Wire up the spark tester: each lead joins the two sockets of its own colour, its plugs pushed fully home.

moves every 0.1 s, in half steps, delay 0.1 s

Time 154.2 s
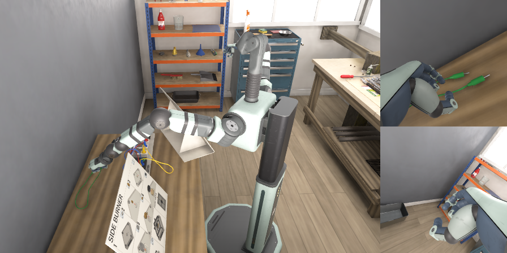C533 R568664729459591497446479582011t515523591i515556592m505537562r491533555e609625644 L383734513494594534599500516010t515477591i514444592m505464563r491466556e468647493

hold
hold
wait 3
L500496500
hold
hold
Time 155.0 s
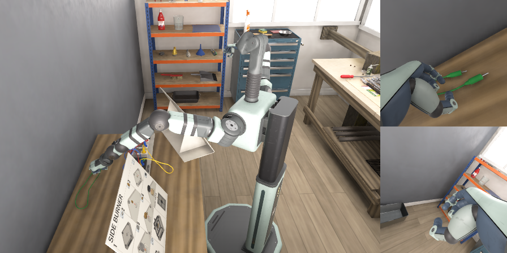C533 R569664729459591497446479582011t515523591i515556592m505537562r491533555e609625644 L382736514494594534599500516010t515477591i514444592m505464563r491466556e467649493

hold
L500514507500492500500
L499530516500484500500
L499534516
L498528510500496500500
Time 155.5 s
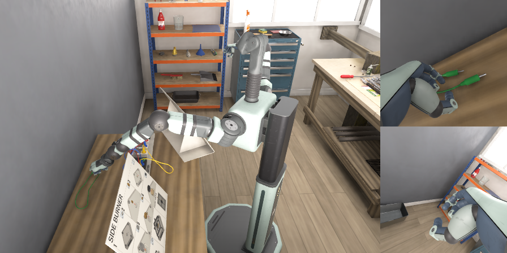C533 R569664729459591497446479582011t515523591i515556592m505537562r491533555e609625644 L382740516492594533597500523010t515477591i514444592m505464563r491466556e467651496

L500524503
L502518497
L502510497
Lt499500500
hold
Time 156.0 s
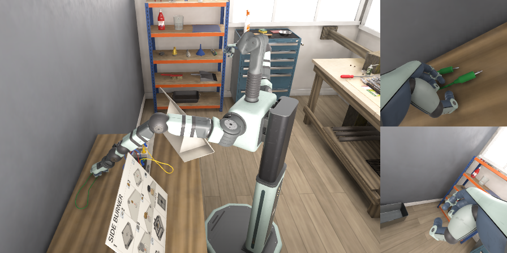C533 R569664729459591497446479582011t515523591i515556592m505537562r491533555e609625644 L381744517491594533597501524010t515477590i514444591m505464563r491466556e466656498

Lt499500500
L503508500t499498500i500501500
L502506514t499495500i500505500
L503506531
L502504533i500504501
L502504521i500504501
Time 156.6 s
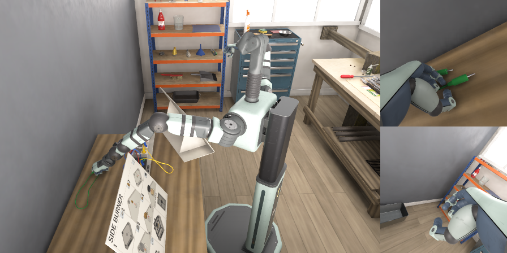C533 R569664729459591497446479582011t515523591i515556592m505537562r491533555e609625644 L381744521491594533597500524003t514472589i515449591m505464563r491466556e465656500

Li500504501
Lt500499501i500505500
L504498498t501497501i501505500
L504486498t500501501i500501500
L503464500t501496498i501504497m500500499r500500499
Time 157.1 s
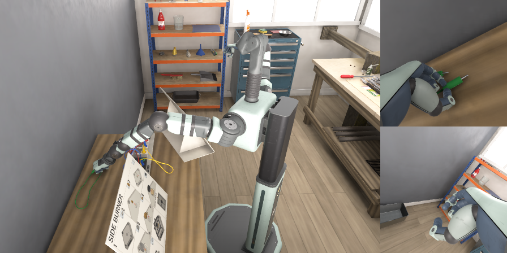C533 R569664729459591497446479582011t515523591i515556592m505537562r491533555e609625644 L382744523492594533597500524000t514471591i516454592m505464563r491466556e466656501

L501442498t501492495i501507495m500500497r500500497
L502428497t501495497i501504497
L504424498t501494497i501505498m500500497
L507436497t500494497m500500497r500500498
L508454499r500500498
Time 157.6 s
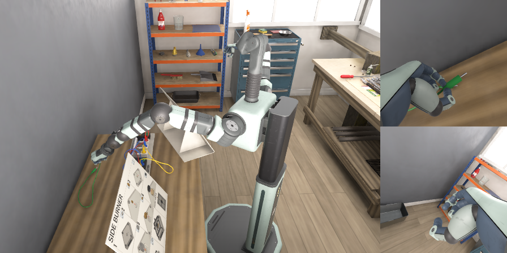C533 R569664729459591497446479582011t515523591i515556592m505537562r491533555e609625644 L382728523492594533597500524000t515471590i516455591m505464559r491466553e469644500

L506476499m500500497r500500498
hold
Lm500500497r500499498
hold
L503496500499502502500
L503482502493510507500m500499499r500499498
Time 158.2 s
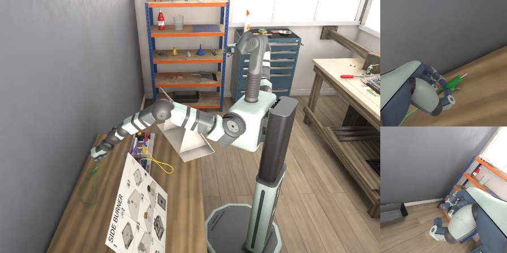C533 R569664729459591497446479582011t515523591i515556592m505537562r491533555e609625644 L383723523492594533597500524000t515471590i516455591m506464555r491465549e470640499

L504466508485518514500
L507450522478528521500
L514444532473534528500
L525444537471538528500
L536446535471538528500
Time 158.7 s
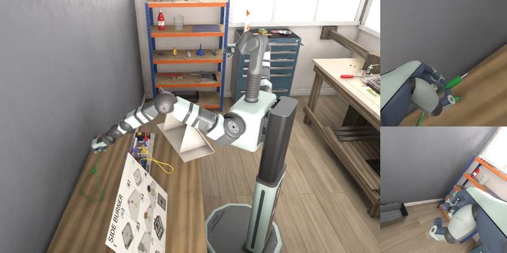C533 R569664729459591497446479582011t515523591i515556592m505537562r491533555e609625644 L384714528483596521598517503000t514470590i516455591m505463554r491464548e475632503

L547454528471536528500
L556462522471536528500
L563468515471538528500
L569474509471538528500
L571480503469536527500
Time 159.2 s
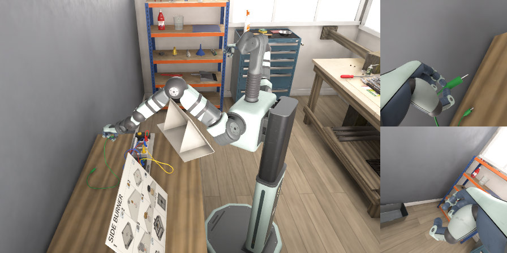C533 R569664730459591497446479582011t515523591i515556592m505537562r491533555e609625644 L396702535461592503584537461000t514470590i516455591m505463554r491464547e486619509

L570486500466530528500t501494497i501506497m500499499r500499499
L573494497463524528500t501494498
L575500494458520529500
L573506490455518530500
L571514486456518528500
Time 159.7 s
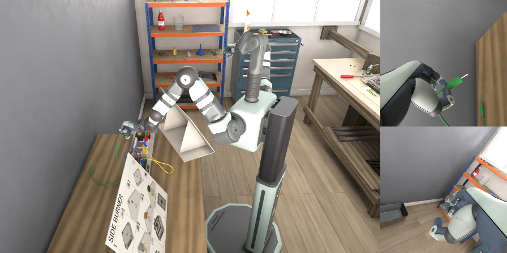C533 R569664729459591497446479582011t515523591i515556592m505537562r491533555e609625644 L415698535437577487559537428000t514470590i516455591m505462553r491463547e498611517

L569522482456518528500
L564532479457518531500
L554548479457518531500e475550561
L536558479458516529500e476592608
L516556484464514524500e474598597
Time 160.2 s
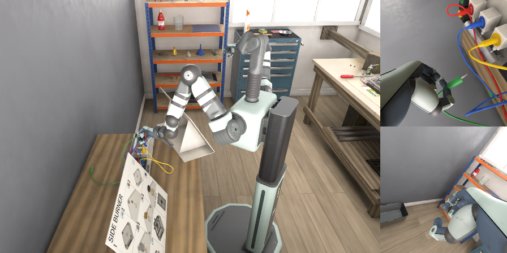C533 R569664729459591497446479582011t515523591i515556592m505537562r491533555e609625644 L432704531416547474537516409000t514470590i516455591m505462553r491463547e499616530

L503550492473510518500e461572539
L494538491486506510500e461540497
L491526489e471518485
L496512492e483506483
Le492502490
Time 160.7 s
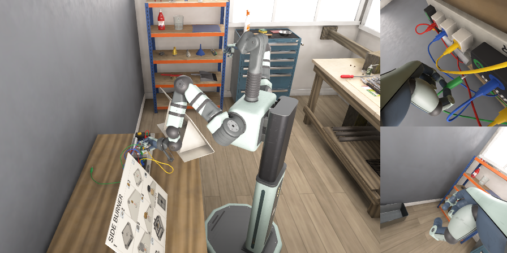C533 R568663729459591497446479582011t515523591i515556592m505537562r491533555e609625644 L433716529408530473528500404000t514470590i516455591m505462553r491463547e491633542

L501498498
hold
hold
hold
hold
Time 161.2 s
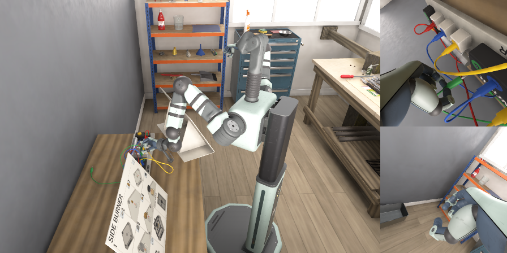C533 R569664730459591497446479582011t515523591i515556592m505537562r491533555e609625644 L433717529408530473528501404000t514470590i516455591m505462553r491463547e491633542

hold
L500500493
hold
hold
hold
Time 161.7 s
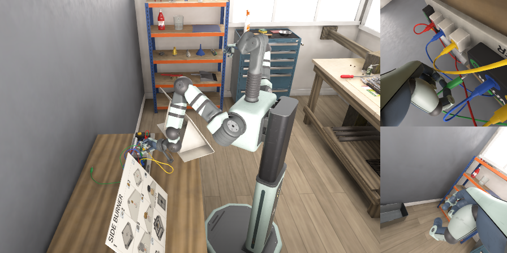C533 R569664730459591497446479582011t515523591i515556592m505537562r491533555e609625644 L433717529408530473528500404000t514470590i516455591m505462553r491463547e492634543

hold
L501506496506500502500
L502512497510500502500
L502516497512500501500
L501514498510500502500
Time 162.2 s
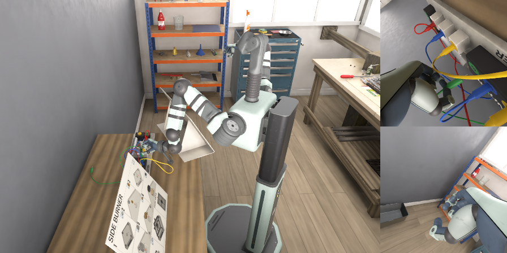C533 R569664729459591497446479582011t515523591i515556592m505537562r491533555e609625644 L433719529408530475528505404000t514470590i516455591m505462553r491463547e491637544

L501514498506500502500
L501514496
L501510496
L501508496
hold
